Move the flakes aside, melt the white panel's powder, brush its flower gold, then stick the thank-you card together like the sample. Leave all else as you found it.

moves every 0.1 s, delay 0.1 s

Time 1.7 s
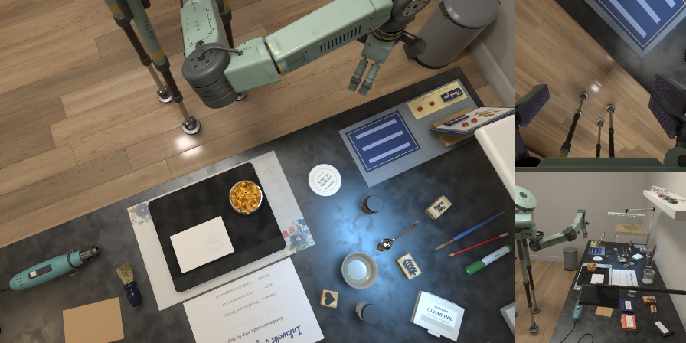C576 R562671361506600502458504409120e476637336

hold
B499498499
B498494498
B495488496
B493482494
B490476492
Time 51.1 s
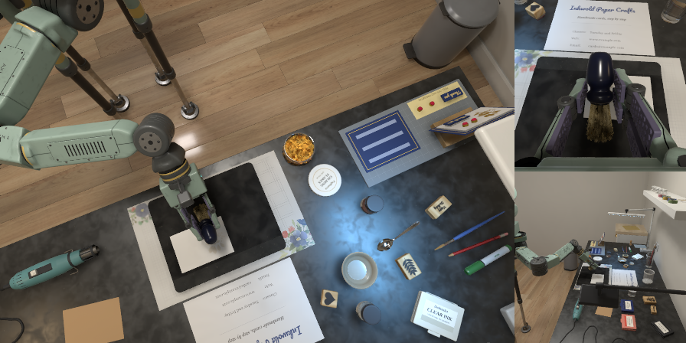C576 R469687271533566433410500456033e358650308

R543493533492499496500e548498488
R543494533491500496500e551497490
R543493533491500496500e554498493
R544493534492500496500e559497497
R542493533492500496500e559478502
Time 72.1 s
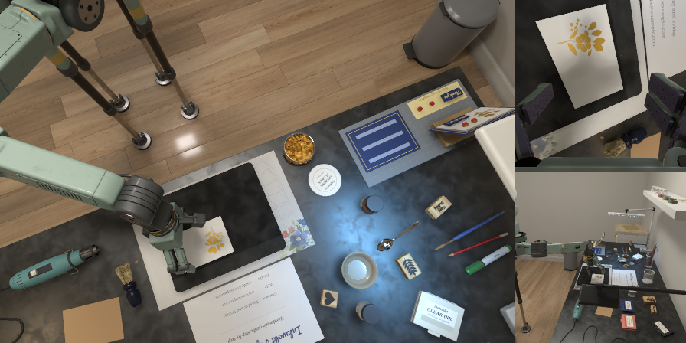C576 R454698259515595471513469406113e363624310

R520500512497483505500
R512501508498489503500
R504500503
hold
hold
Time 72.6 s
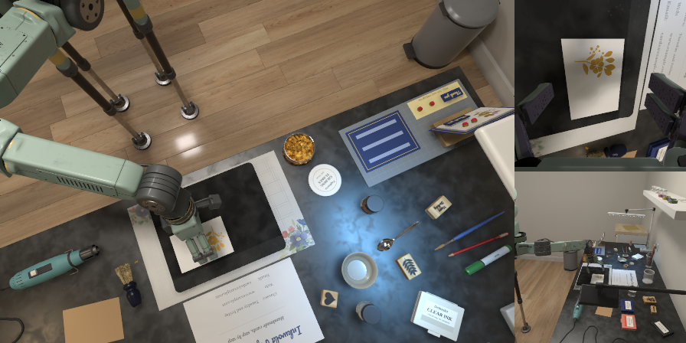C576 R462698264515594471537467413113e368624309

R498507496506500503500
R496514492512500506500
R496519490515501508500
R496519491515501508500
R496520492514500507500
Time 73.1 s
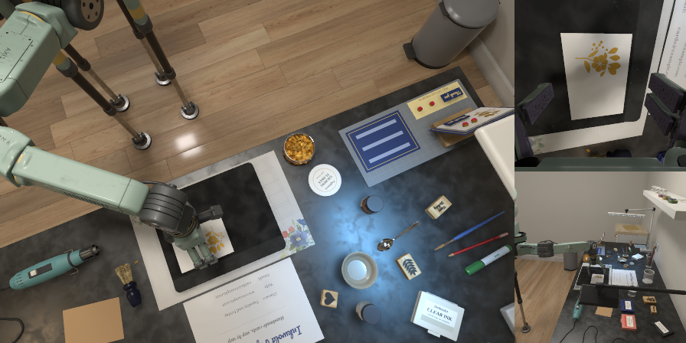C576 R461702261508598484538482409113e374628306

R497520494511500505500
R498520496506500503500
R499516498
R499510499
hold
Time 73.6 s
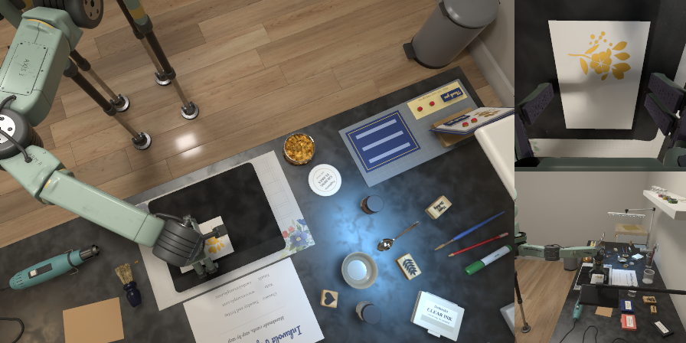C576 R460712259501600501539500408113e382637303

hold
R500500500
R500500500500500500484
hold
hold
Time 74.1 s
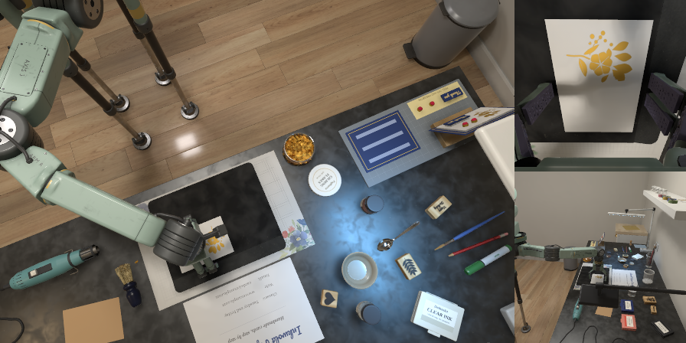C576 R460713259501600500539500408113e382637303

hold
hold
hold
hold
R500501500500500500496
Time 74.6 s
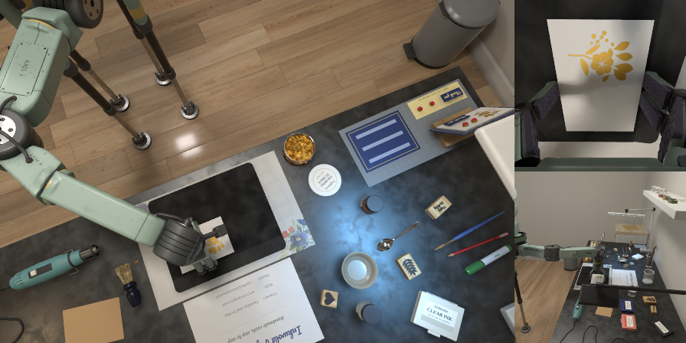C576 R460713259501600500539500408100e382637303

hold
hold
hold
hold
R500490501
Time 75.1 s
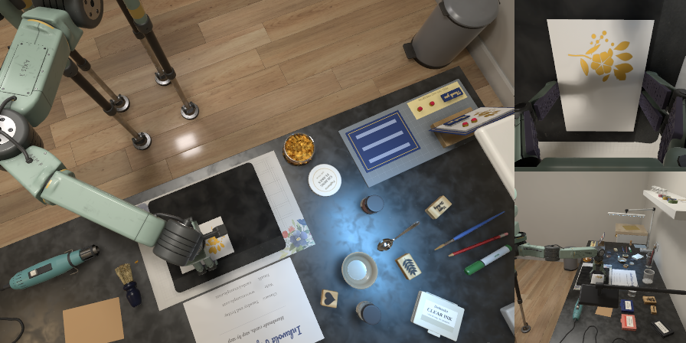C576 R460713259501600500539500408100e382637303

R500477503499501500500
R500466514494502497500
R500464528490503494500
R500465538488503492500
R500468544489503491500e462477516
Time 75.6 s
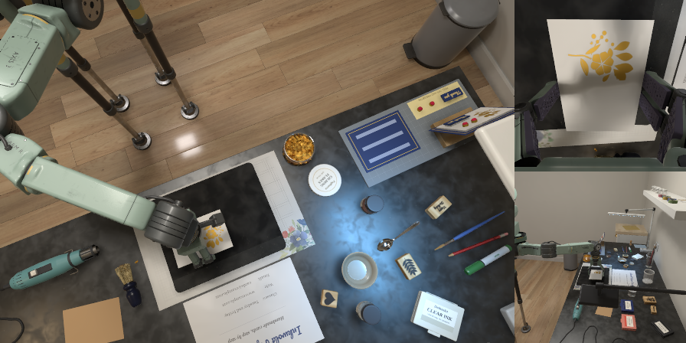C576 R460701264504600492536491407100e375628306

R499474548491504491500e465489514
R499480550493504492500e471502509
R499488552497504494500e478508505
R500494551500504496500e487507502
R500499542502503497500e494501502
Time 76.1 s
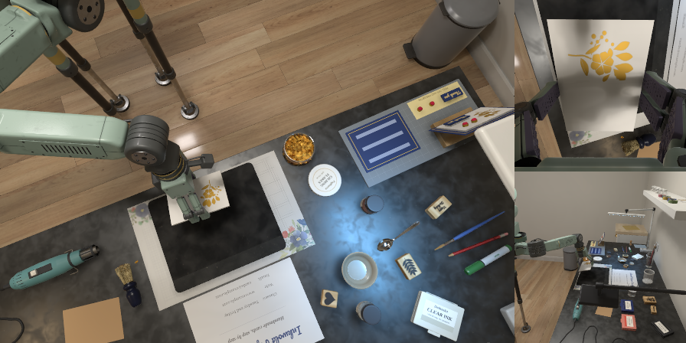C576 R459689289517595476527472408100e359623313

R500500532503502498500
R500500518
hold
hold
hold
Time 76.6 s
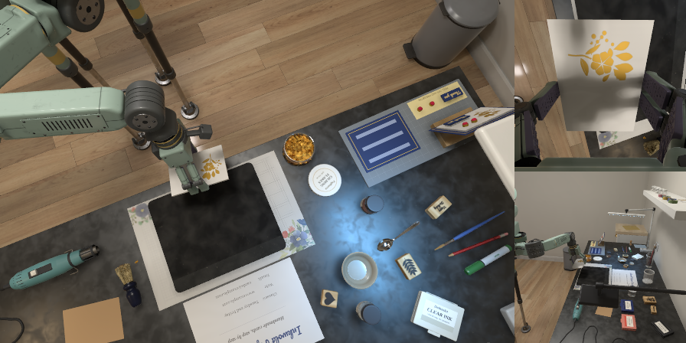C576 R459688303520595477523473407100e357622313

hold
hold
B502503501
B504508502
B508513504
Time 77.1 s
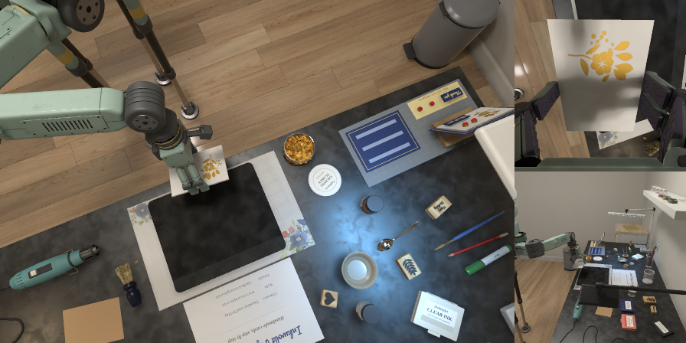C576 R459688303520595478523473406100e357623313

B511518506
B514523507
B516528508
B519532509
B521535511
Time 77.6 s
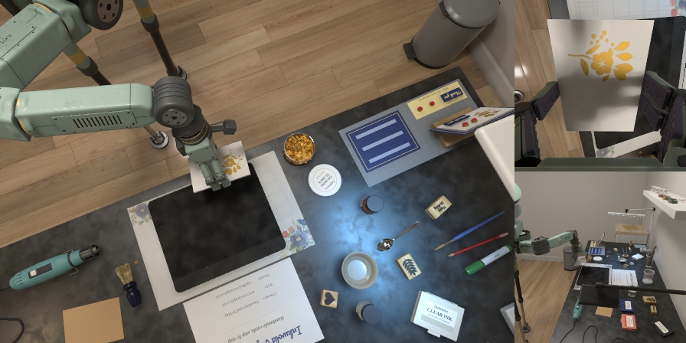C576 R474688306520595478525473407100e372623314

R500501500 B523538512
B525542513
B525543513
B526544513
B527545514
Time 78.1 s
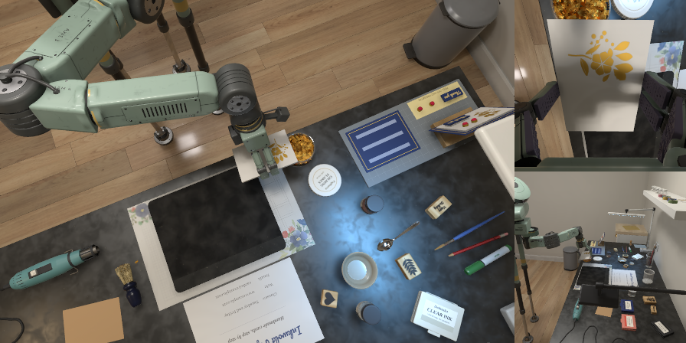C576 R503689313521595479529473408100e400623317

B526545514
B526545514
B525543513
B524541512
R500500500 B523538511
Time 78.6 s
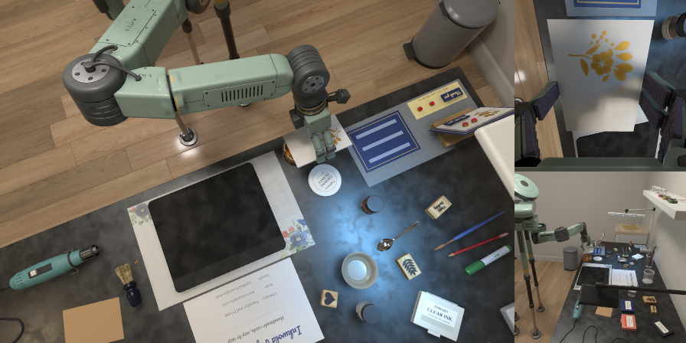C576 R536689323522595480534473410100e433623322

B521535511
B519532510
B516527508
B513522506
B511518505
